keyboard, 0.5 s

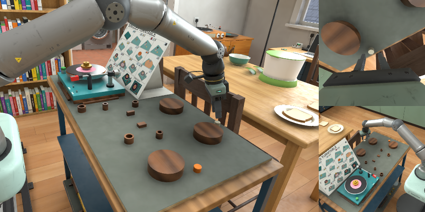R 242 381 759, 26 97 1, -4 0 100, 38. Base. Camera 1249, 4 44 90, 100 -8 0

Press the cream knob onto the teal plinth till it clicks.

> d3 f6 s1
